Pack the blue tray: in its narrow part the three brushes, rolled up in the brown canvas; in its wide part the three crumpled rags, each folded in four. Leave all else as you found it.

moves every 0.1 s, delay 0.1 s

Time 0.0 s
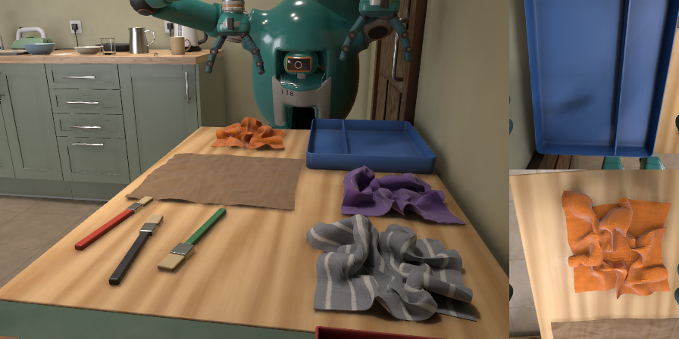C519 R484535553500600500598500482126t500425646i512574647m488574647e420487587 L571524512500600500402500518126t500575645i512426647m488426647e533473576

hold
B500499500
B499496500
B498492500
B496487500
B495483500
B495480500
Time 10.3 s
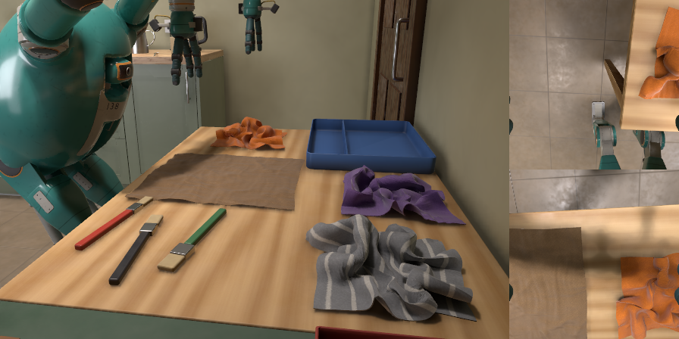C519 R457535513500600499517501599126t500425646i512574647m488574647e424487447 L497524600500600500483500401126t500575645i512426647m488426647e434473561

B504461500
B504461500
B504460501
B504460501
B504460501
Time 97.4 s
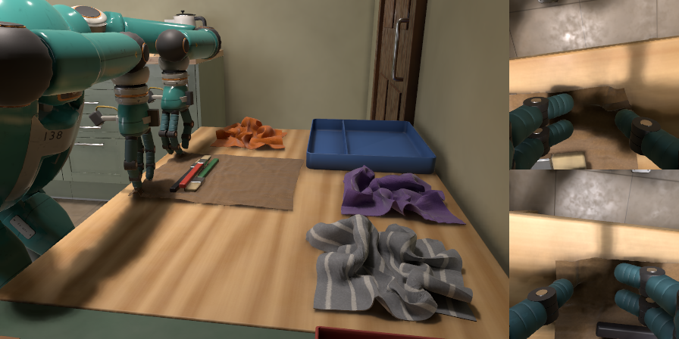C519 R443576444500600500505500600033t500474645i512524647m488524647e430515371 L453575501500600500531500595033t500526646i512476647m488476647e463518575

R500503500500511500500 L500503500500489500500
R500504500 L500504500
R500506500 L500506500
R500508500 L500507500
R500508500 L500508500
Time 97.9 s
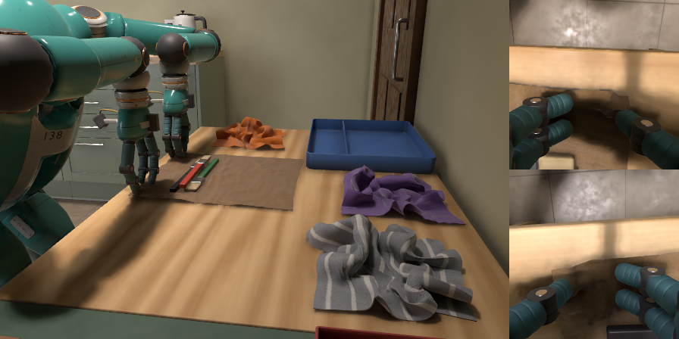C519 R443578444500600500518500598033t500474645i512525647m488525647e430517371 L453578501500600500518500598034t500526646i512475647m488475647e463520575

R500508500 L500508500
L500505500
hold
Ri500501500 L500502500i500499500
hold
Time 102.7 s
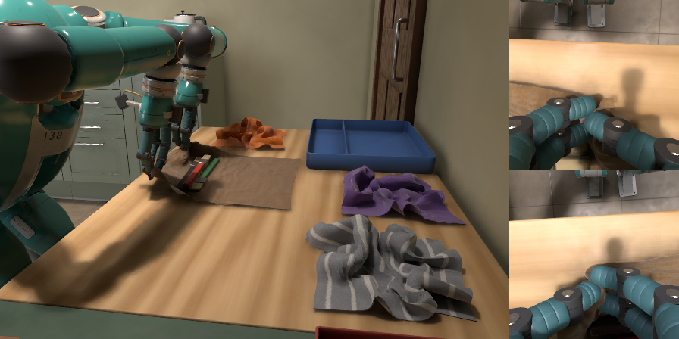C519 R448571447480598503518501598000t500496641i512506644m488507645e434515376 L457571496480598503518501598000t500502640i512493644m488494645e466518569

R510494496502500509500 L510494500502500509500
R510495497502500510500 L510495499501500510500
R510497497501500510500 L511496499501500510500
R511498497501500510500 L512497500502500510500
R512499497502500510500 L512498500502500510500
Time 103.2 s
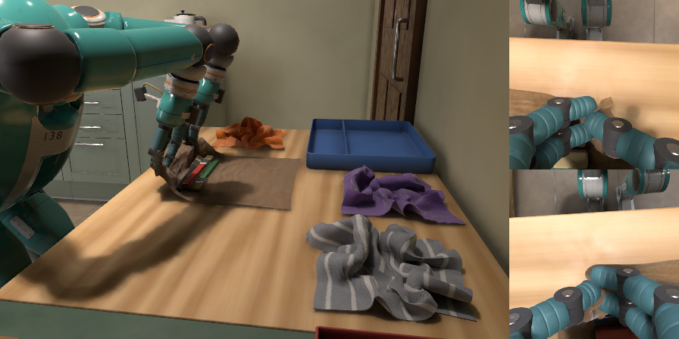C519 R453569445463593506518501598000t500496641i512506644m488508645e436516378 L462569496463593505518501598000t500501640i512494644m488494645e467518566

R512499497502500511500 L512500499502500510500e503498489
R512500497502500511500 L513501498502500511500t500481488e504492486
R513502497501499512500e510498515 L513501498502501512500e505491483
R514504497501499513500i500481490e512495518 L515502498502500513500m500521488e505493480
R515503498502500513500e512495521 L516503498502500513500e504496477
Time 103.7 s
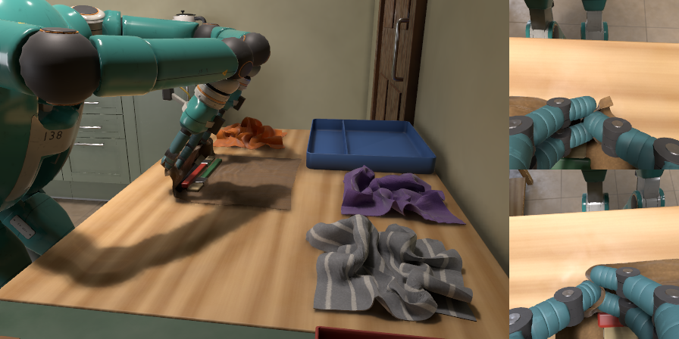C519 R459569444444582509517501598000t500497641i512505644m488508645e440517384 L468568495444583509518502598000t500501640i512494644m488493645e469516559

R515503497502500512500e511496522 L515503498502500512500e504497475
R514504497501500510500e511498523 L513504498502500511500e503498474
R512506498501500509500e510502523 L512505498502500509500e503501475
R512505498501500508500e509503523 L512504498502500508500e501503475
R510506498501500508500e509504524 L511505499502500508500e500504473
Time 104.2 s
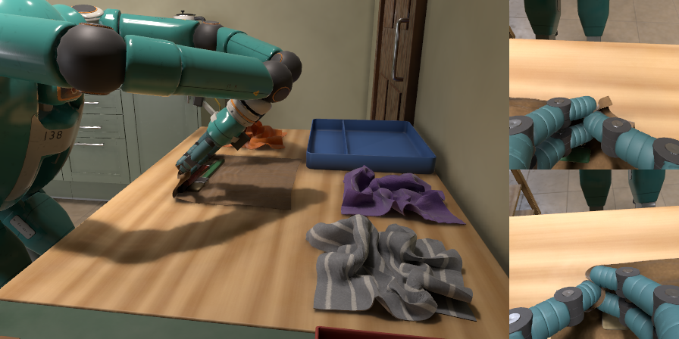C519 R466570442428569512517502598000t500497641i512505644m488508645e446516396 L475570494428569511517502598000t500501640i512494644m488494645e470515546

R509505498501500508500e508501526 L509505499501500508500e500501473
R507506499501499508500e509496530 L506508498501501508500e498496467
R507506499501499506500e509491533 L507506498501501506500e496491463
R504507499500500505500e507491533 L508502499501500502500e497491472
R502507499500500504500e506493531 L505501500e498494482
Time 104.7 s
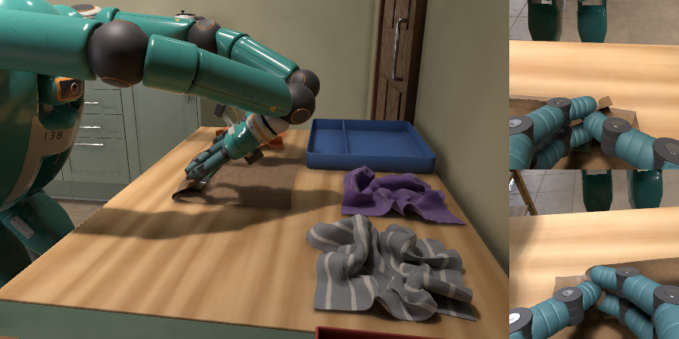C519 R470573442419558513517502599000t500497641i512505644m488508645e450515411 L480573494420558513518502598000t500501640i512494644m488494645e469514529

R505504498e504495530 L502502500500500501500e498498487
R507499498500500499500e502495521 L502501500e498498492
hold
R501500499
L500500500
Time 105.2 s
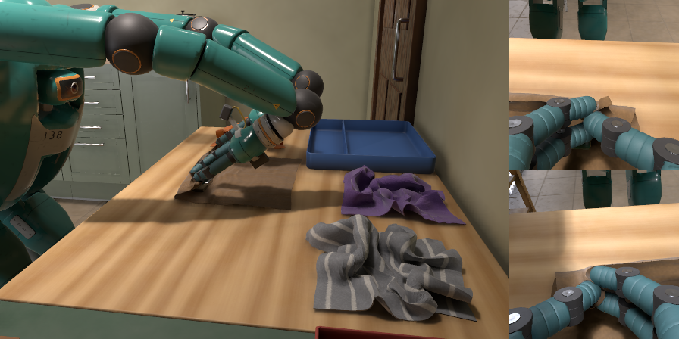C519 R472574442418556513517501599000t500497641i512505644m488508645e452512423 L481573494420558513517502598000t500501640i512494644m488494645e468513523

hold
hold
R502500499499500498500 L502500500500500498500
R505500499499500495500 L505500500499500495500
R507500499499500494500 L506500499499500493500
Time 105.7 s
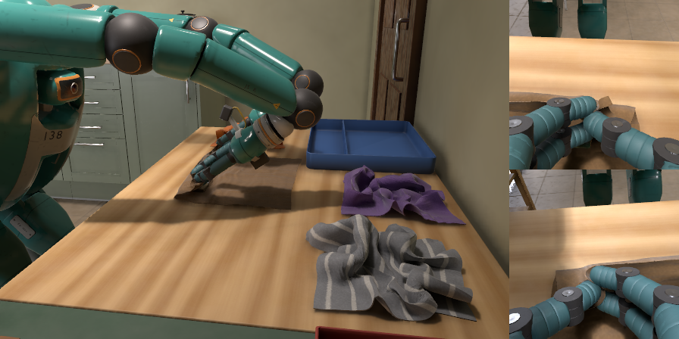C519 R473574441419558513517502599000t500497641i512505644m488508645e452512423 L481573494421560513518502598000t500501640i512494644m488494645e468512523

R506501499499500494500 L506500499499500493500e503492509
R505501499499500494500e500492490 L505501499499500495500
R505500499500500495500 L505501500499499496500
R504501499500500496500 L504501499499499496500
R503503499500500497500 L503502500500500496500
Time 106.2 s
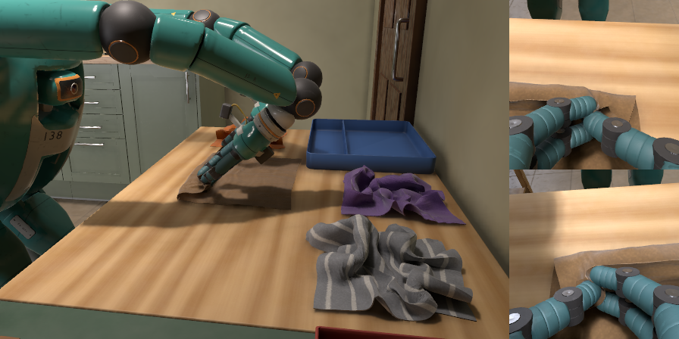C519 R476575441426566512517501599000t500497641i512505644m488508645e452508420 L484574493427568511517502599000t500501640i512494644m488494645e469509526

R503503500499500497500 L503503500500500497500
R503504500e498502496 L502504500500500498500
R502504499500500498500e499504494 L502505500499500498500
R501505499e498505495 L502505500
R501502500500500499500 L501502500500500499500
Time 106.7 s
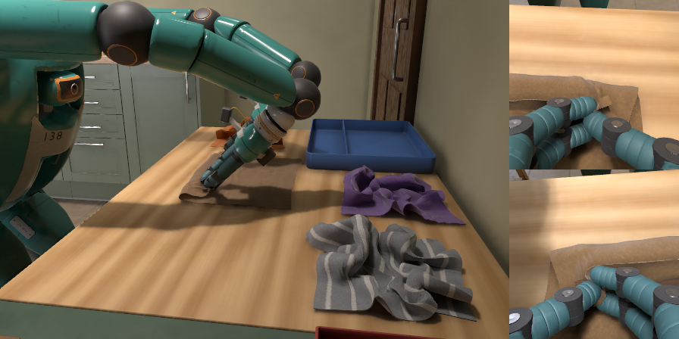C519 R477577441429569512517501599000t500497641i512505644m488508645e452508418 L486575493431571511517502598000t500501640i512494645m488494645e469508528

hold
L501499500
hold
hold
Li500521489
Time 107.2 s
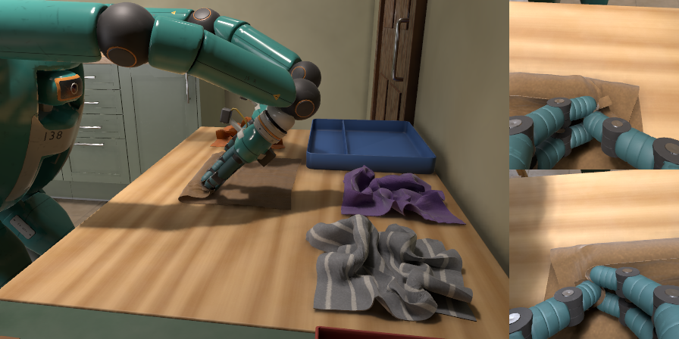C519 R477577441429569511517501599000t500497641i512505644m488508645e452509418 L486576493431572511517502598000t500501640i512494645m488494645e469508527

Rt500516491i500485493m500483492 Lt500486492i500517492m500516491
Rt500503499i500496498m500494497 Lt500499500i500505498m500505497
Rt500492504i500506502m500503501 Lt500511505i500495501m500495501
Rt500489504i500508502m500506501 Lt500514506i500493502m500493502
Rt500488504i500508502 Lt500515506i500493502m500493502
Rt500493502m500505501 Lt500508502i500495501m500495501
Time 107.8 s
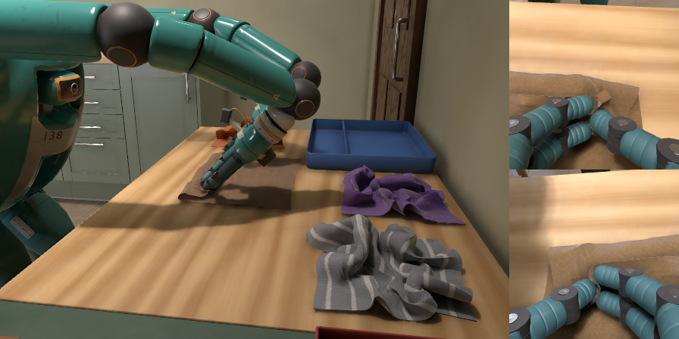C519 R477577441429569511517501599002t500491644i512509646m488510646e452509418 L486576493431572511517502598002t500509644i512490646m488490646e469508527

Ri500504501m500504501 Li500496500m500496500
R500500499i500502500 Li500498500
hold
Rt500498500i500502500m500502500 Lt500502500i500498500m500498500
Rt500497500i500503500m500503500e499502497 L500501501i500497500m500498500
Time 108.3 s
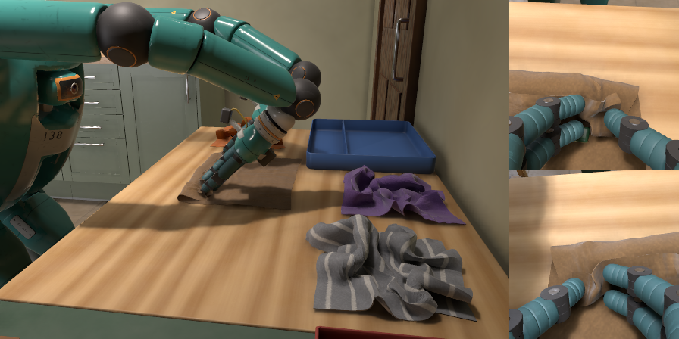C519 R477577440429569511517501599014t500484646i512515647m488515647e452509418 L486576493431572511517502598015t500517646i512485647m488484647e469508527

R500500499t500498500i500502500m500502500 L501501502i500498500
R501500498t500496500i500504500m500504500 Lt500504500i500496500m500496500
R501499498t500498500i500502500m500502500e499503496 L501501502t500502500i500498500m500498500
R501500498t500495500i500505500m500505500 L501501502t500505500i500495500m500493500
R501500498t500498500i500502500m500502500 Lt500502500i500498500m500495500
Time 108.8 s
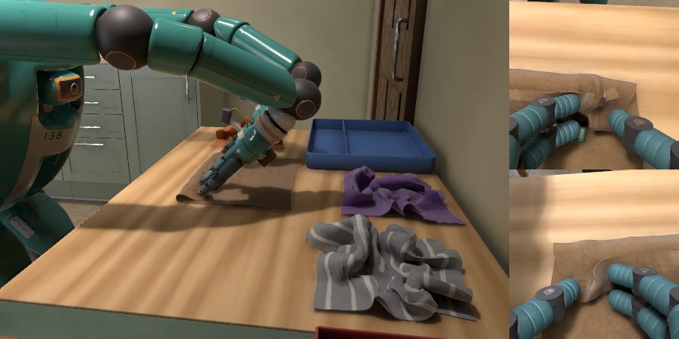C519 R478577440429569511517501599022t500480646i512519647m488519647e452510416 L486576494431572511517502598023t500521646i512481647m488481647e469508528

R501498499500500499500t500496500i500504500m500505500 L501500500500500499500t500504500i500496500m500492500
R500497500499500498500t500498500i500502500m500502500 L501498500500500498500t500502500i500498500m500494500
R501494500499501496500t500496500i500504500m500504500 L501495500499500496500t500504500i500496500m500493500
R501492500499500494500t500498500i500502500m500502500 L500493499499500495500m500499500
R501489501499500492500t500496500i500504500m500504500 L500490499499500493500t500504500i500496500m500499501
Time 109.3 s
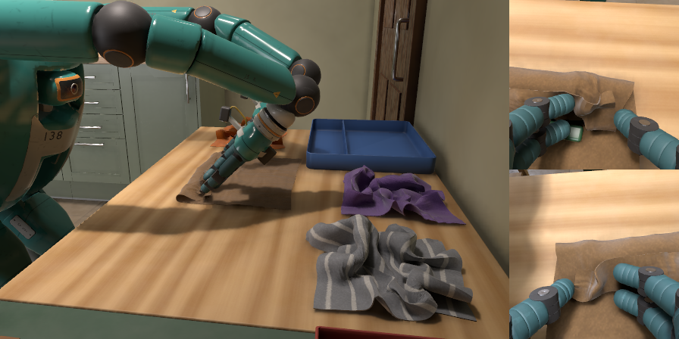C519 R478576439431572511517502598032t500475646i512524647m488524647e451508414 L487576494433574510517502598034t500525646i512476647m488473646e470506529

R500488502499500491500t500499500i500502500m500502500 L499488499499500491500e501478518
R500486501498500489500t500497500i500504500m500504500 L500486499498500490500t500503500i500497500m500499500e499476521
R500484501498500488500i500502500m500502500 L500485499498500489500e498474518
R500483502498500487500t500496500i500503500m500503500 L500484498498500488500t500503500i500497500m500498500e497474518
R500483502498500486500 L499483498498500488500m500498500
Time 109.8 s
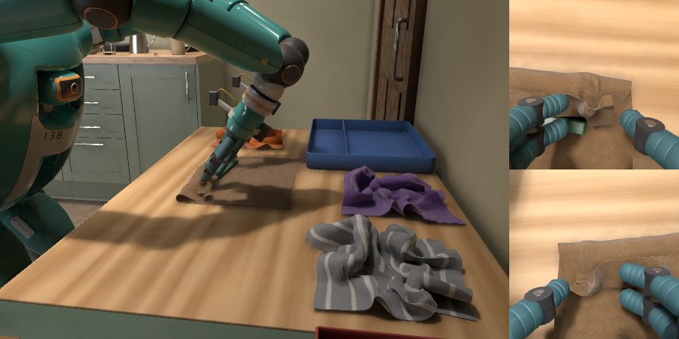C519 R478570440445583508517501598040t500471646i512528647m488528647e448493405 L487569493446584509518501598041t500530646i512472647m488471647e470494538

R499489501499500491500 L499489499498500492500
hold
R501500500
R501500500
Rt500499500i500502500m500502500 L499500500500501500500i500499500m500499500
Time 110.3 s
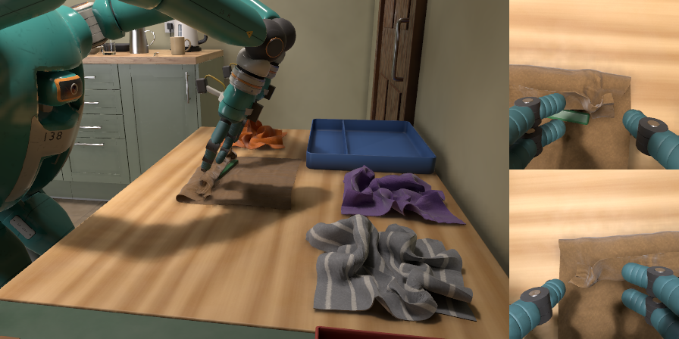C519 R479565440457590507518501598045t500468646i512530647m488530647e445485401 L487565493457590506518501598045t500532646i512470647m488470647e468486544

R497500502500495498500 L496500499500505498500
R494501504500489496500e498491502 L494501498499511496500t500502500i500498500m500498500
R492500505501485495500t500499500e497488502 L492501497498514495500
R492500505501485494500t500498500i500502500m500502500 L491500497497515495500
R492501505501485494500 L490501498498515495500t500502500i500498500m500499500
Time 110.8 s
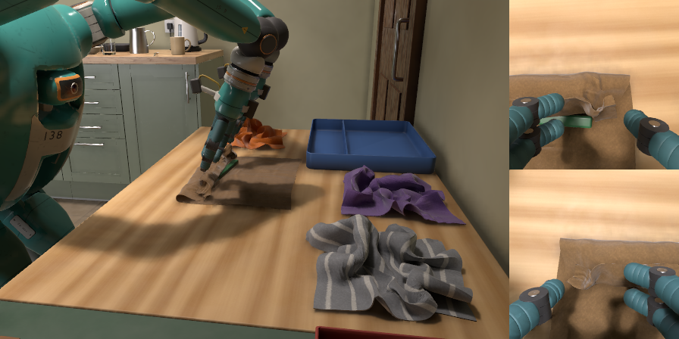C519 R477565442461592502504500600047t500467646i512532647m488532647e444482401 L485565492462592510531502595048t500533646i512468647m488468647e468484543

R493500505501484495500 L491500497498515495500m500498500e497490499
R492501505500484495500t500498500i500502500m500502500 L491500497498515495500i500498500
R492501505500485495500 L491501497497515495500t500502500i500498500m500498500
R492500506501485494500t500498500i500502500m500502500 L491501498497515495500m500498500
R492501505501485495500t500498500m500502500e496491499 L491501498498515496500i500498500m500498500
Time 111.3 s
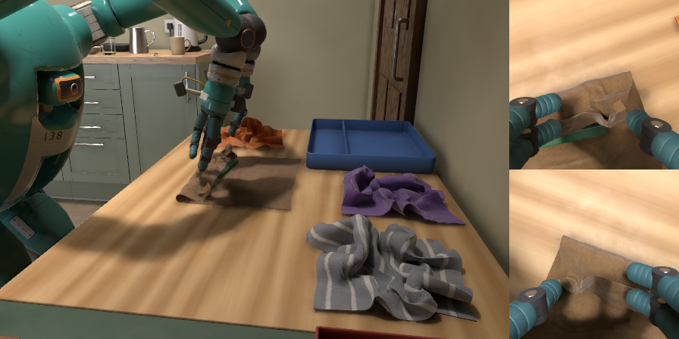C519 R473565444471595493475500597052t500465646i512534647m488534647e443478401 L480565490475596515556502583052t500535646i512466647m488466647e466480544

R492500505501485495500i500502500m500502500e496490500 L491500497498515495500t500502500m500498500
R492500505501485495500t500498500i500502500m500502500 L491500497498515495500i500498500m500498500
R491501505501485495500i500502500m500502500 L491501498498515495500t500502500i500498500m500498500
R492501505501484495500t500498500i500502500m500502500 L491501498497515495500t500502500i500498500m500498500
R492500505501484494500t500498500i500502500m500502500 L491501498497515495500i500498500m500498500e497493502
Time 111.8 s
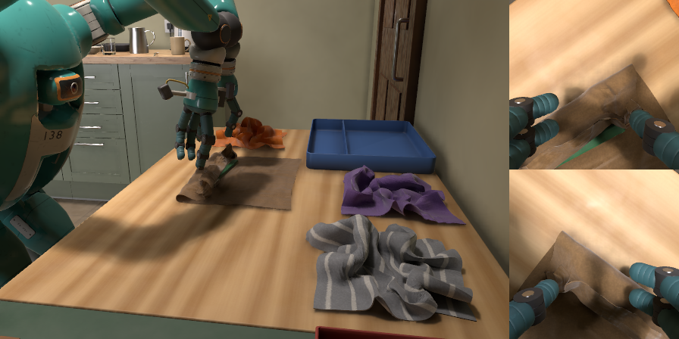C519 R469566447483598488449502586056t500463646i512536647m488536647e441474400 L476566489489598517577498564056t500537646i512464647m488464647e465477545

R492500505500485494500t500498500i500502500m500502500 L491501498498515496500t500502500i500498500m500498500e497493500
R491501505500485495500t500498500i500502500m500502500 L491501498498515496500i500498500m500498500e497493500
R491501504501485495500t500498500i500502500m500502500 L491501498498515495500t500502500i500498500m500498500
R492501504501485495500i500502500m500502500e496493499 L491500498498514495500t500502500i500498500m500498500
R492501504501485495500t500498500i500502500m500502500e497494501 L491500498497514495500t500502500i500498500m500498500
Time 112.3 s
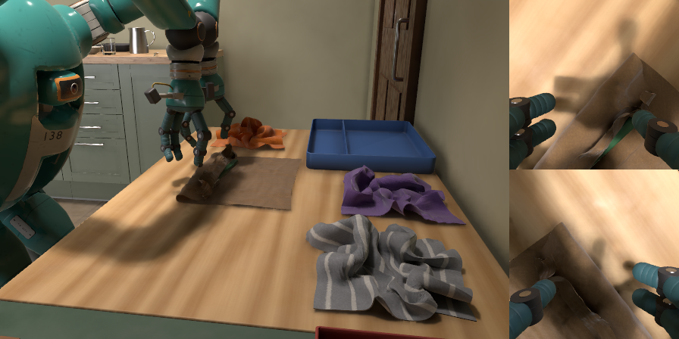C519 R465566449497599486427507568061t500460646i512539647m488539647e439471399 L471566488502599514592493540061t500540646i512461647m488461647e464473546

R492501505501485495500i500502500m500502500e497494500 L491501498497515495500t500502500i500498500m500498500
R492500505501484495500t500498500i500502500m500502500 L491501498498515495500t500502500i500498500m500498500
R492501504500485495500t500498500i500502500 L491501498498515495500i500498500
R492501504501485494500t500498500i500502500m500502500 L491501498498515495500t500502500i500498500m500498500
R492501505501485494500t500498500i500502500 L491501498498515496500i500498500m500498500
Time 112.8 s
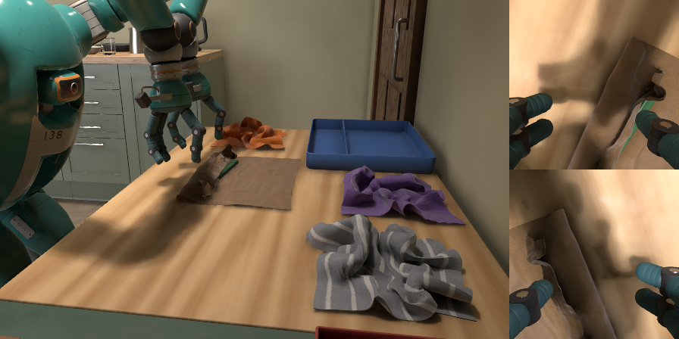C519 R461567452511599489412515545066t500458646i512541647m488541647e437468399 L467567487514599507598485514066t500542646i512459647m488459647e462470547

R491501505501485495500t500498500i500502500m500502500 L491501498498515496500t500502500i500498500m500498500
R491501504500484495500m500502500 L491501499497515495500m500498500
R492501504501485495500 L492501499497514495500
R495501503501490497500 L494501499498510497500
R498500501500496499500e499498501
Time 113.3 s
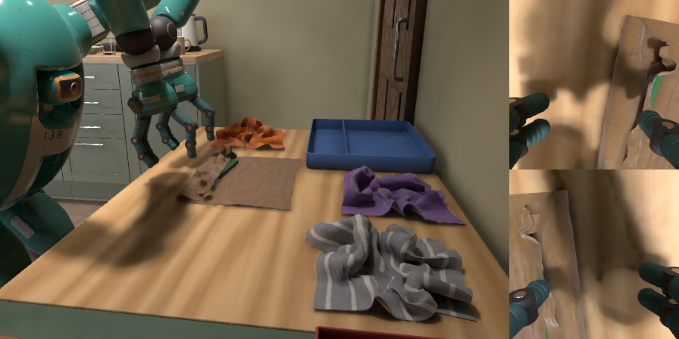C519 R457567455523597495405524519071t500456646i512543647m488543647e436467398 L462567486523597497596476488071t500544646i512457647m488457647e462470549

Ri500501500e499497503
R500500500 Le498497497
hold
hold
R500506500 L500505500
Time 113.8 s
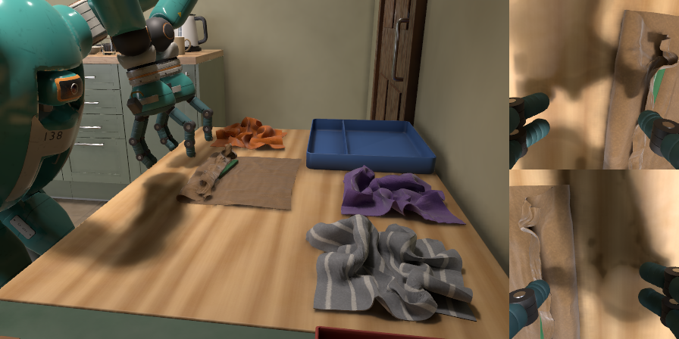C519 R456567455524597496404525515071t500455646i512544647m488544647e436466398 L462567485524597496596476484071t500544646i512457647m488456647e461469549

R500511500 L500510500
R500513500 L501513500
R501512500 L501512500
R500511500 L501511500
R500509500 L501510500
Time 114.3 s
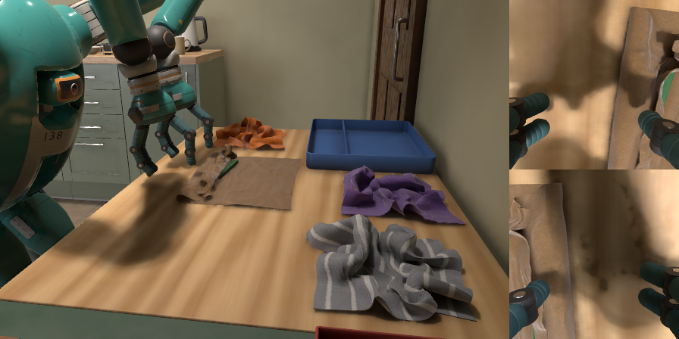C519 R456572455524597496404525515071t500455646i512544647m488544647e438470399 L462572485524597496596476484071t500544646i512457647m488456647e463472547

R501508499 L500509500
R501507499 L500507500
R501505500 L501505500
R501503500 L501503500
R502502500 L502501499
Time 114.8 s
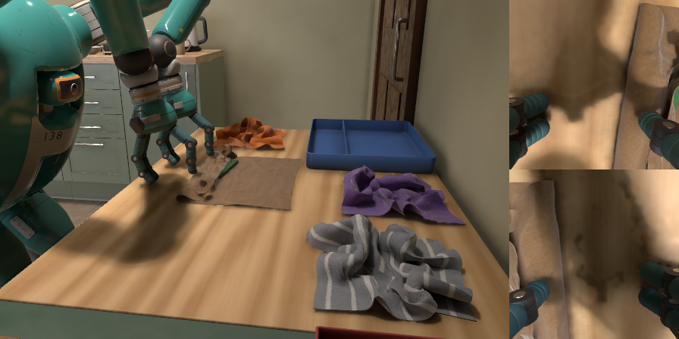C519 R457576455524597496404525516071t500455646i512544647m488544647e440473399 L462576485524597496596476484071t500544646i512457647m488456647e464475546

R504501499 L504500499
R506500499 L506500499
R507500499500500501500 L508500499500500501500
R509500499 L509500499
R510500499501500501500 L510500498501500501500
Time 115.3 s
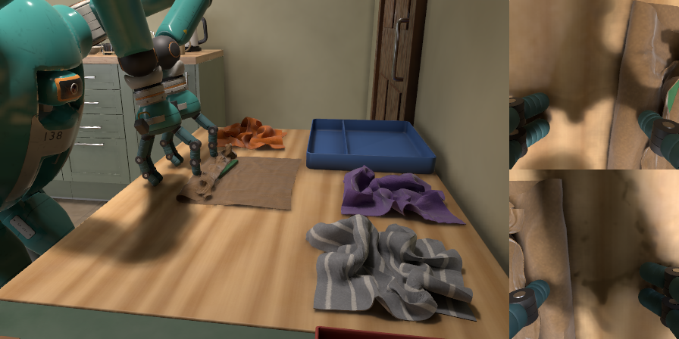C519 R459577454524597496404524515071t500455646i512544647m488544647e440473399 L465577485523597496596476484071t500544646i512457647m488456647e465476547

R511500498501500502500 L512500498501500501500
R511500498e500500501 L511500498500500501500
R508500499e500498502 L507500499500500501500
hold
hold
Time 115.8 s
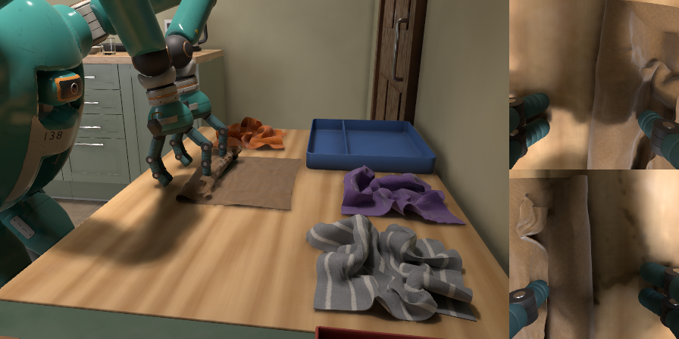C519 R464577453522598497404522516071t500455646i512544647m488544647e440473399 L470577484521598496596478484071t500544646i512457647m488456647e465477547

L500500500
hold
hold
R499496500500500501500 L503500499
R498493500 L505500499500500501500
R497493500500500501500 L506500499500500502500
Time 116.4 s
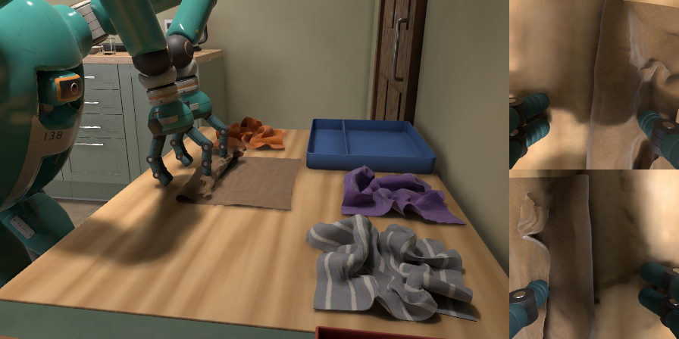C519 R464576453521598497404521516071t500455646i512544647m488544647e440473398 L470577484521598496596478484071t500544646i512457647m488456647e465477547

R495495501500500502500 L506500499500500502500
R494497502 L506501499500500502500
R492500503500500502500 L505501499501500502500
R490501503 L505500499501500502500
R489501504500500502500 L505500499500500503500
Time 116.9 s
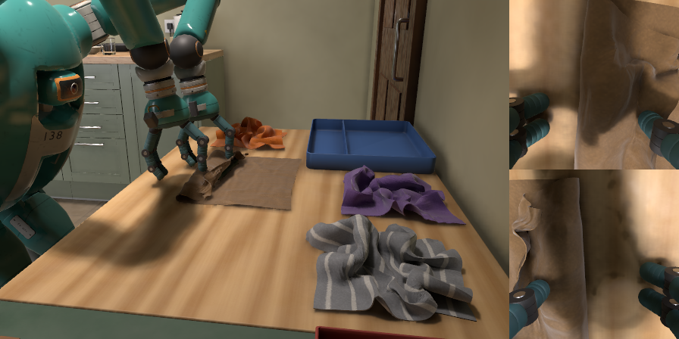C519 R461574454518598497403519516071t500455646i512544647m488544647e439472398 L473577484518598497597482484071t500544646i512457647m488456647e465478548

R491500504501500502500 L505501499500500503500
R493501503 L504501499500500503500
R496502501500500501500 L504501499501500503500e500499498
R499502500500500502500 L504501500501500503500
R501503500 L504502499501500503500
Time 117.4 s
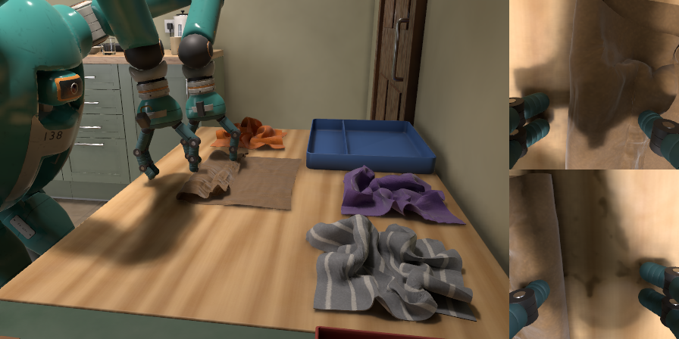C519 R457575456516599497403516516071t500455646i512544647m488544647e439472399 L476577483512599498598487484071t500544646i512457647m488456647e466479548

R501505500 L503502499500500503500
R501506500 L503502500500500503500
R501506500500500501500 L503502500501500503500
L502501500501500502500
L501500499500500501500
